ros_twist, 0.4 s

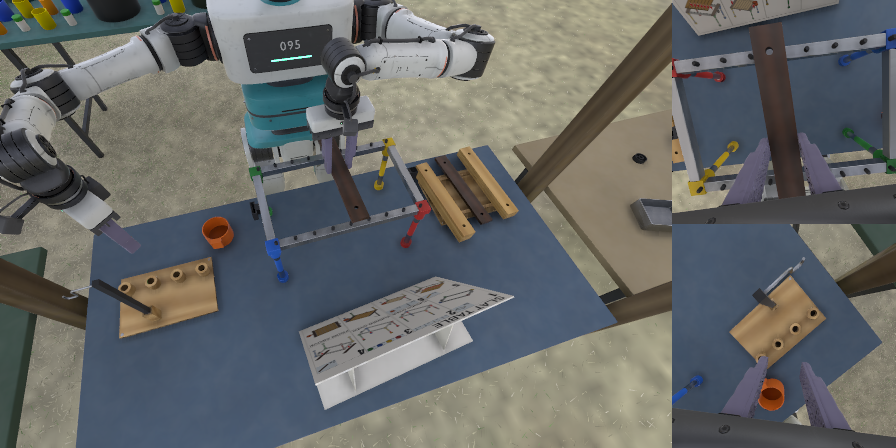R 474 -433 252, -1 0 -100, -74 -68 1, 46. L 398 55 274, -1 0 -100, 7 -100 0, 40. Base. Camera 880 -90 854, -48 15 -86, 25 97 3

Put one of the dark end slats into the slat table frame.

right_twist: {linear: {x: 0.000, y: 0.000, z: 0.000}, angular: {x: 0.00, y: 0.00, z: 0.00}}
right_gripper: {position: 0.046}
left_twist: {linear: {x: 0.027, y: -0.236, z: -0.017}, angular: {x: 0.01, y: -0.01, z: -0.02}}
left_gripper: {position: 0.035}
cmd_vel: {linear: {x: 0.000, y: 0.000}, angular: {z: 0.000}}
